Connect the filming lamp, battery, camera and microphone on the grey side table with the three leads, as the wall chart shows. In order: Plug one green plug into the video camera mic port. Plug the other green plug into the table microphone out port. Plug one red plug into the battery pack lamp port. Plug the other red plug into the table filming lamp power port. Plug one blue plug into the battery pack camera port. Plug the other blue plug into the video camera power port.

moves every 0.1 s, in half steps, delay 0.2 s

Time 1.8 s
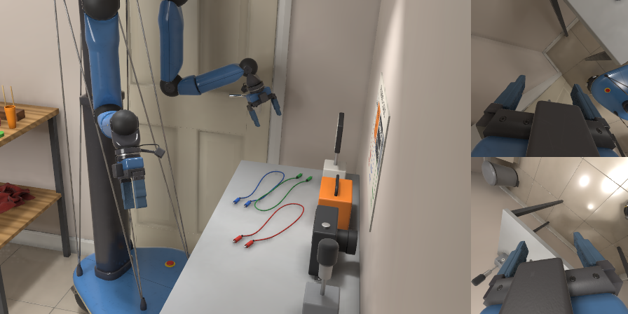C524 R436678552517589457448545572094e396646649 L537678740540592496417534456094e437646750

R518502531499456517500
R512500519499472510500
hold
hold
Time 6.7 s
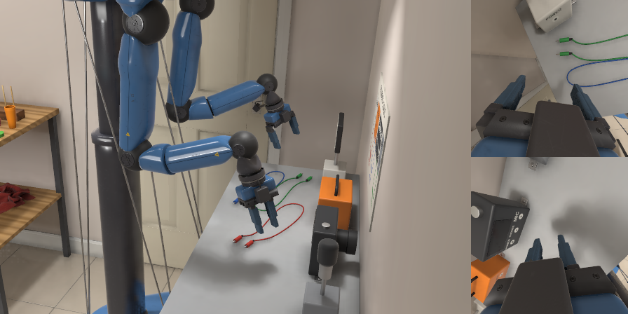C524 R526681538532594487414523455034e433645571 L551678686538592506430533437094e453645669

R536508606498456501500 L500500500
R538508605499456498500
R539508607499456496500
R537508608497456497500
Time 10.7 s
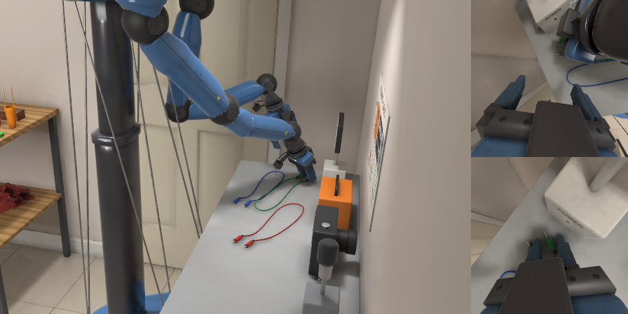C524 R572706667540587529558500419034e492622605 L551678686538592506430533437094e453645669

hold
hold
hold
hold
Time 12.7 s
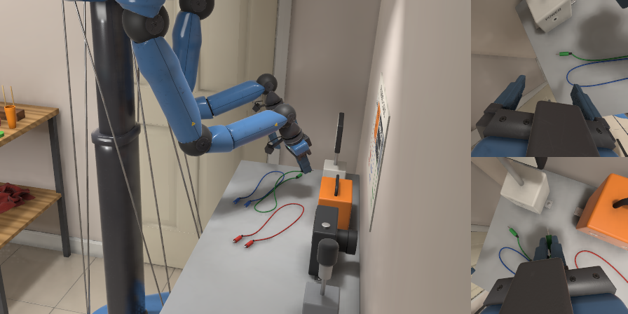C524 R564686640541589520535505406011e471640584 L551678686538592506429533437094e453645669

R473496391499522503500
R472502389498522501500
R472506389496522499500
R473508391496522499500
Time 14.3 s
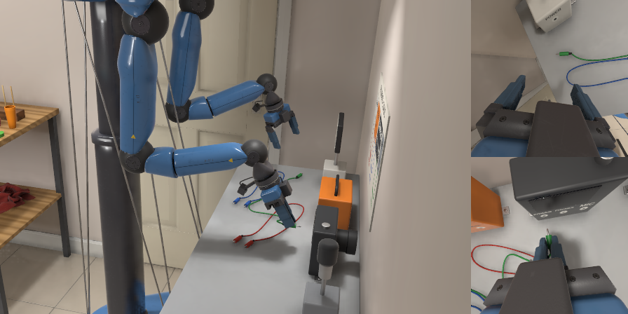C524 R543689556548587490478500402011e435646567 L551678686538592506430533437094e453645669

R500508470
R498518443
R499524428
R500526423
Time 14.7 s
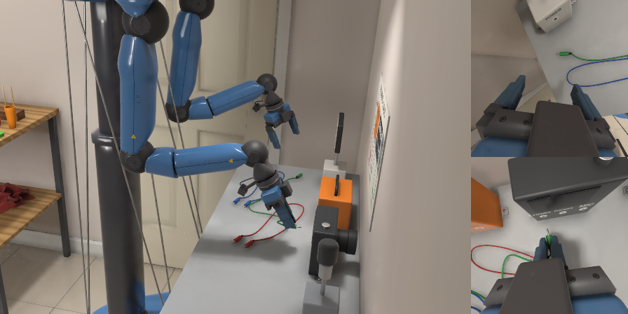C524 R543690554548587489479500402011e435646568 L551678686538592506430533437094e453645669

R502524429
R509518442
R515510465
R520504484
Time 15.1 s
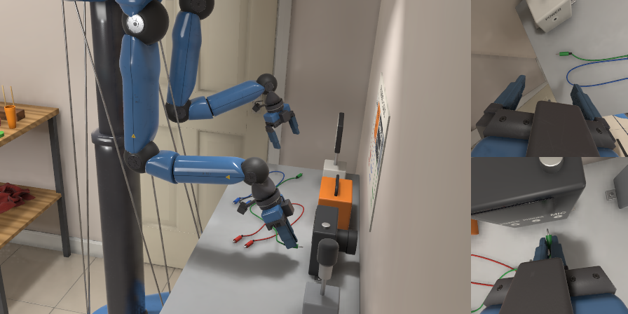C524 R543696538549587490479501402011e438646568 L551678686538592506430533437094e453645669

R519500495
R518498498
R518498496
R522498496
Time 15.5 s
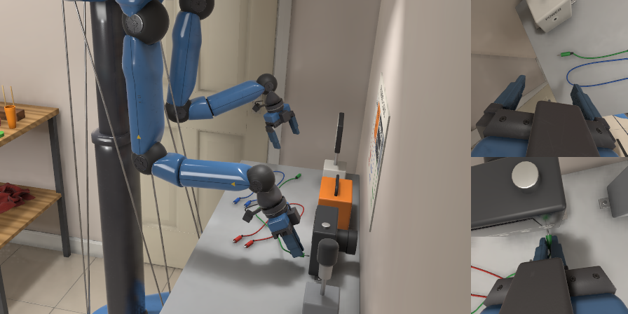C524 R547697533548587489479500402011e443646567 L551678686538592506430533437094e453645669

R523498498
R523498498
R523498498
R518498498
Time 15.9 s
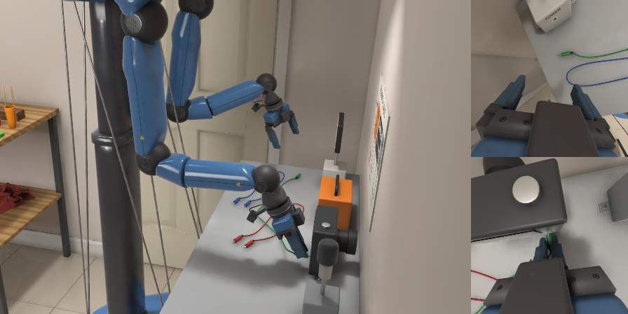C524 R549697532547588489478500402011e447646566 L551677686539592506430533437094e453645669

R509498501
R503498501
R499498503
R495498504
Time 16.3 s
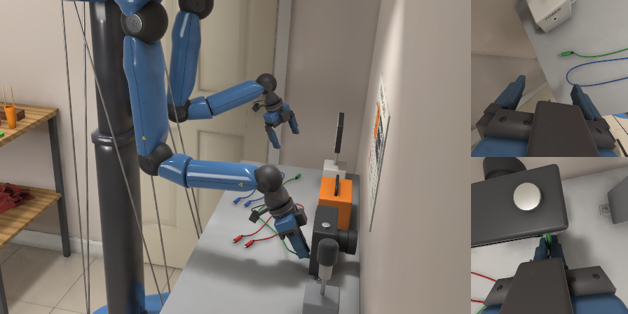C524 R550697531547588489478500402011e448646565 L551677686539592506430533437094e453645669

hold
hold
hold
R496498506500500500515
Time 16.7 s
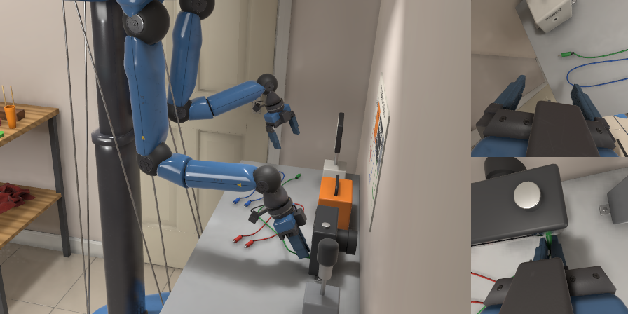C524 R550697531548587489478500402011e446646566 L551678686538592506430533437094e453645669

hold
R495498504
hold
hold
hold
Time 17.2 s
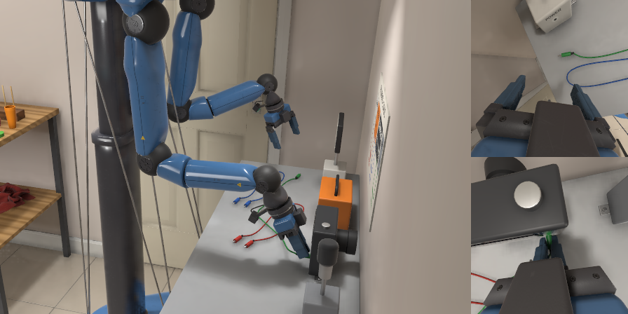C524 R550697532548587489478500402017e446646566 L551678686538592506430533437094e453645669

hold
hold
hold
R482474509499490503500
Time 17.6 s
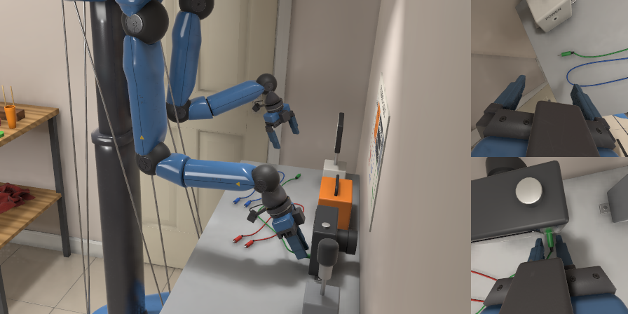C524 R549697532548587489478500402026e446646566 L551678686538592506430533437094e453645669

R466450523499482504500
R467448550498476507500
R477458578496470508500
R496474595496470508500
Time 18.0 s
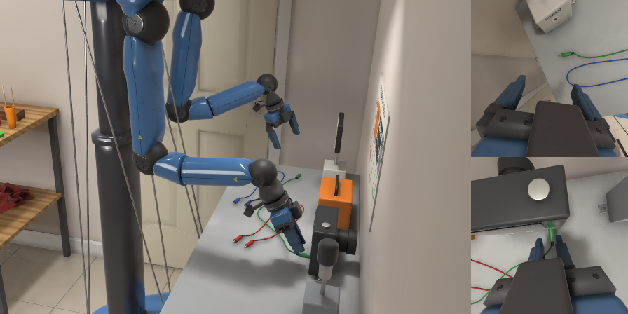C524 R546692534548588492485499401026e443646567 L551678686538592506429533437094e453645669

R510490605498472505500
R518496608498472505500
R516496609499474504500
R514496610499474503500
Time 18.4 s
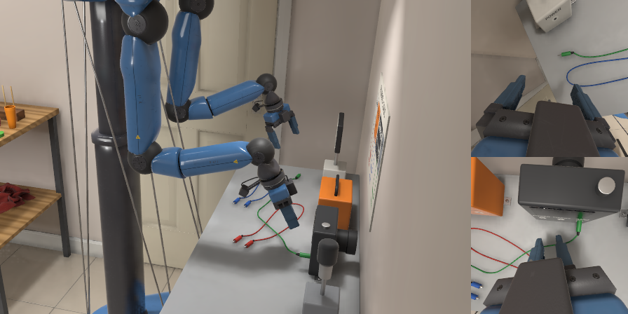C524 R544685554544590499507496400026e440646567 L551678686538592506430533437094e453645669

R514498610499472503500
R514500610501472504500
R516500609501472504500
R516502609501472502500
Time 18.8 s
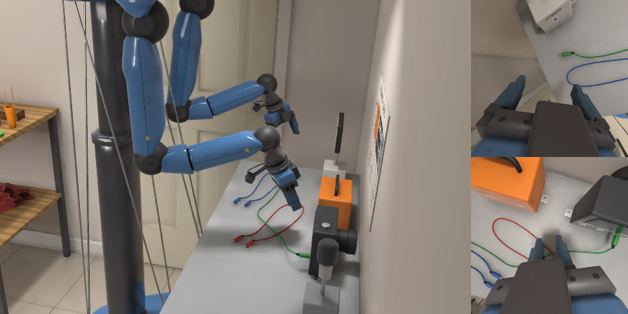C524 R548685578541591506527494404026e445646567 L551678686538592506430533437094e453645669

R516504609501472502500
R514504610503472501500
R514504610503472503500
R514506610503472503500
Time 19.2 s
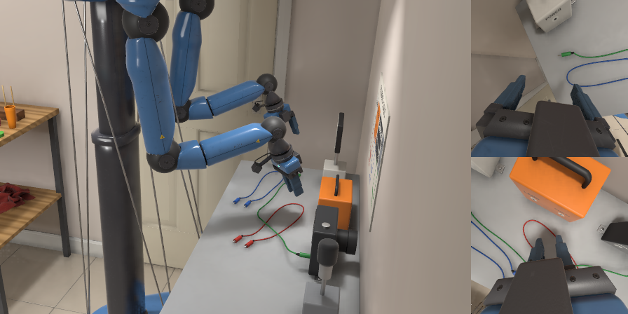C524 R551685601537592514546495411026e454645570 L551678686538592506430533437094e453645669

R514506610504472501500
R514508610504472501500
R516508607504472501500
R516508607506472498500
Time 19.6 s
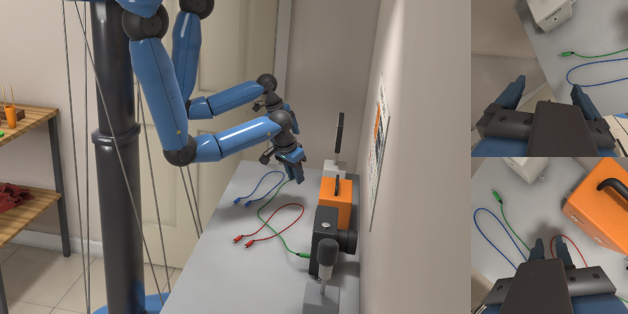C524 R554687626532592523564497423026e464643577 L551678686538592506430533437094e453645669

R514510608506472498500
R514510608506474498500
R512508604506474498500
R510506586506478498500
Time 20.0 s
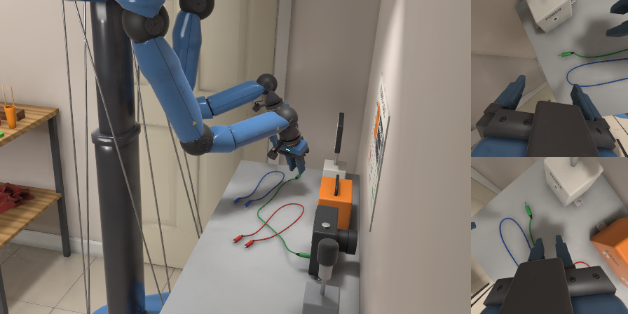C524 R558689649526591532579499438026e475638587 L551678686538592506430533437094e453645669

R507506561506484498500
R503502533
hold
hold
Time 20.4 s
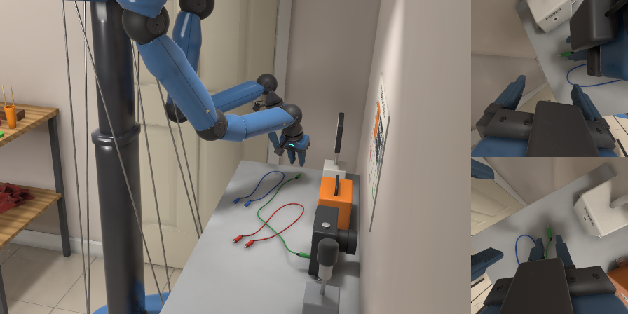C524 R560691668522589539588500452026e484631597 L551678686538592506430533437094e453645669

R499500498
hold
hold
R504524505500498500500
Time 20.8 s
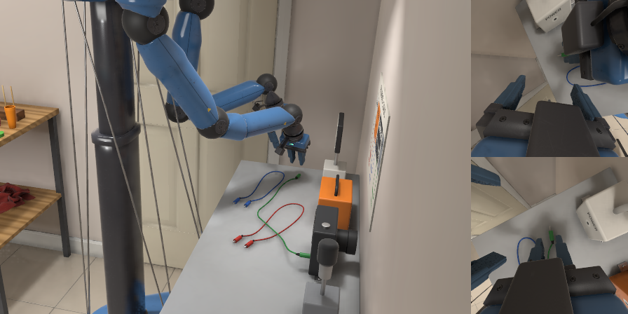C524 R560691669522589540588500452026e484630598 L551678686538592506430533437094e453645669

R505546509
R505554509
R506552506
R503544503
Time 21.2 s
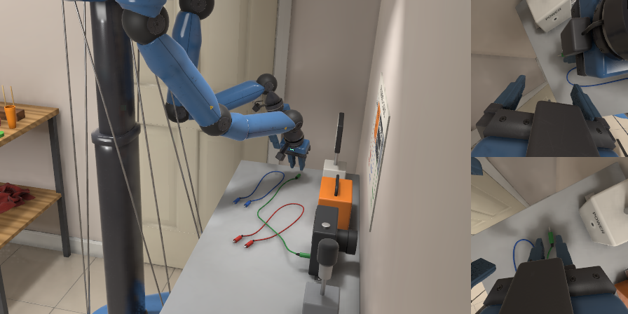C524 R561698671521589540588500453026e486629599 L551678686538592506430533437094e453645669

R501530502
R501514502
hold
R500498500
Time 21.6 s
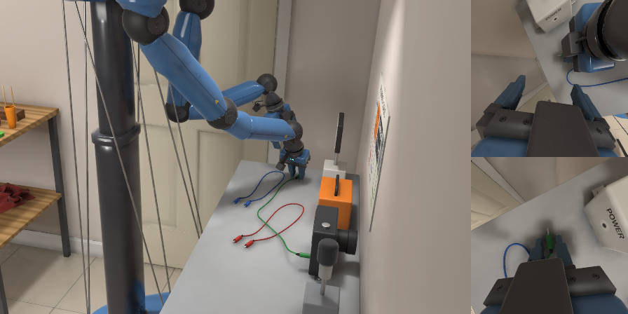C524 R562706671521589540588500453026e490624603 L551678686538592506430533437094e453645669

R498498501500500500474
hold
R500500500
hold
hold
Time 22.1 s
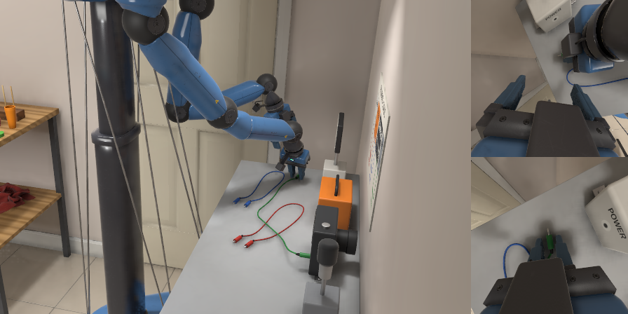C524 R562706672521589540588500453026e491624603 L551678686538592506430533437094e453645669

hold
hold
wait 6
R499494498
R498466494499506503500
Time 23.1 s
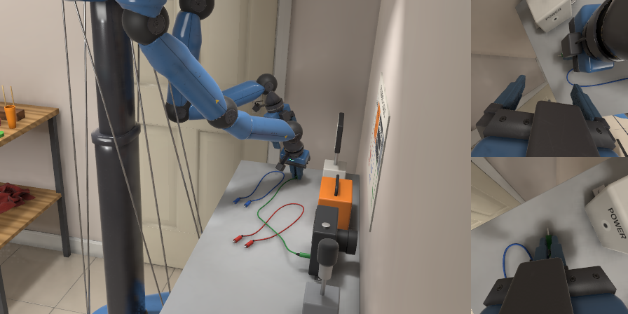C524 R562707672521589540588500453011e491624603 L551678686538592506430533437094e453645669

R496438484497516503500
R491430457495522504500
R486434426495526504500
R485454406495528504500
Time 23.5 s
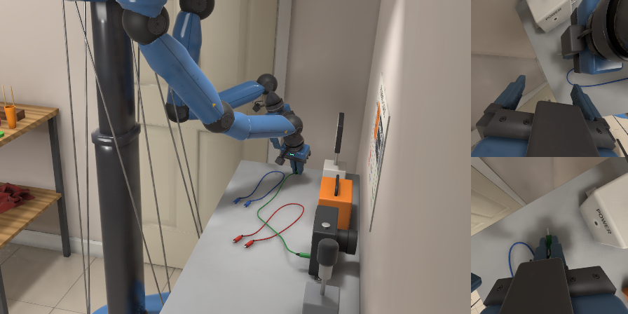C524 R562699670523590538585501448011e487628600 L551678686538592506429533437094e453645669

R483476394494526502500
R483486389494524502500
R482488387494524502500
R482486387496524501500
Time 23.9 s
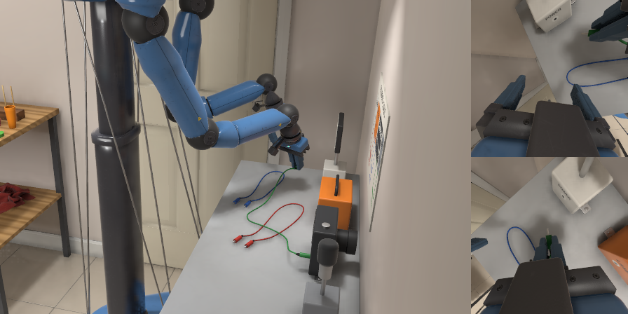C524 R558689651527591530574500432011e476637589 L551678686538592506430533437094e453645669

R482486387496524499500
R480490388496524499500
R480492388496524499500
R482492387496524499500
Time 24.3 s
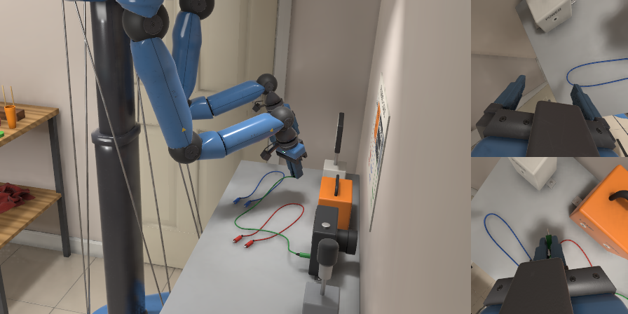C524 R555685626532592523560499420011e465643578 L551678686538592506429533437094e453645669

R482494387498524501500
R482498387497524499500
R480500388497524499500
R480502388499524498500
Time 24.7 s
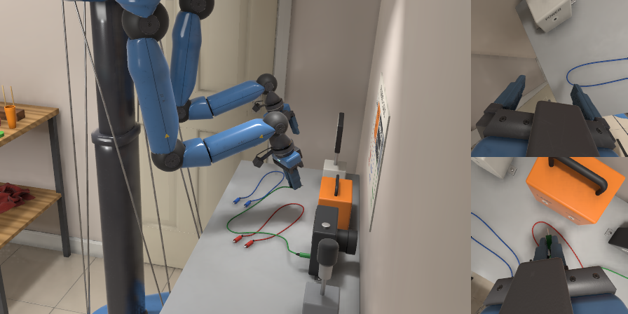C524 R550683602535592515545497411011e455645570 L551678686538592506430533437094e453645669

R480504388499524498500
R482504387499524498500
R482506387499524498500
R480506388499524498500
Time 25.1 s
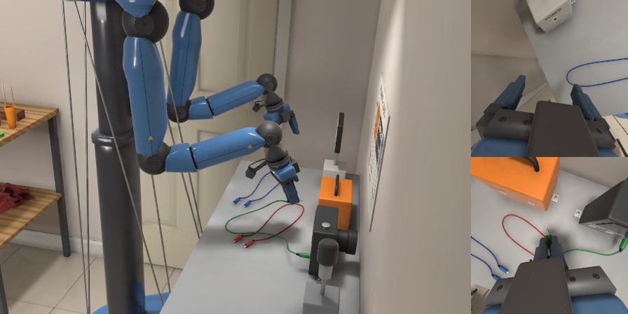C524 R546684577539592508528497404011e445646567 L551678686538592506430533437094e453645669

R480508388499524498500
R480510388499524498500
R480512388499524498500
R480512388501522497500
